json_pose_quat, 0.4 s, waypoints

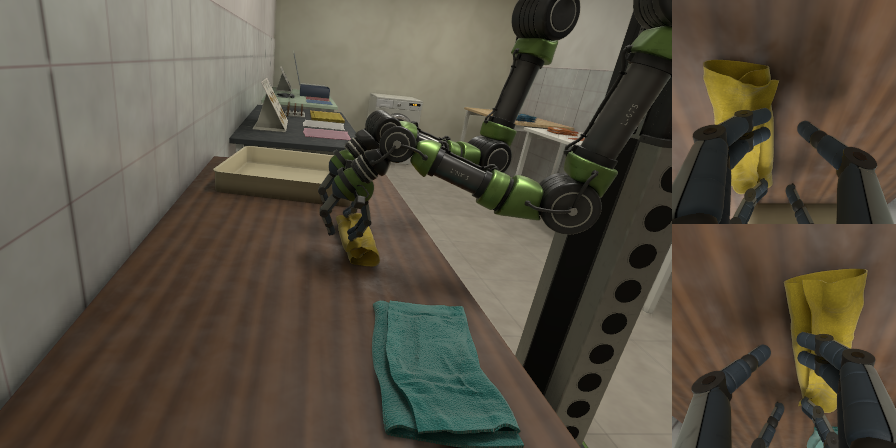R 571 -65 887, 10 14 -99, -100 0 -10, 29, tips 0 -24 145, 12 22 146, -12 22 146. L 568 63 883, 10 -13 -99, 99 3 10, 29, tips 0 24 145, 12 -22 147, -12 -22 146. Base. Camera 658 933 1249, -8 -92 -37, -99 4 10
{"right": {"position": [0.571, -0.065, 0.887], "rotation": [0.085, -0.707, 0.702, 0.015], "gripper": 0.029, "thumb": [0.000, -0.024, 0.145], "index": [0.012, 0.022, 0.146], "middle": [-0.012, 0.022, 0.146]}, "left": {"position": [0.568, 0.063, 0.883], "rotation": [0.082, 0.696, 0.713, -0.013], "gripper": 0.029, "thumb": [0.000, 0.024, 0.145], "index": [0.012, -0.022, 0.147], "middle": [-0.012, -0.022, 0.146]}, "base": [0.000, 0.000, 0.000]}

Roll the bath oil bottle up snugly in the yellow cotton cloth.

{"right": {"position": [0.530, -0.062, 0.922], "rotation": [0.051, -0.709, 0.702, 0.049], "index": [0.012, 0.023, 0.146]}, "left": {"position": [0.529, 0.060, 0.922], "rotation": [0.050, 0.697, 0.714, -0.045], "index": [0.012, -0.022, 0.146]}}
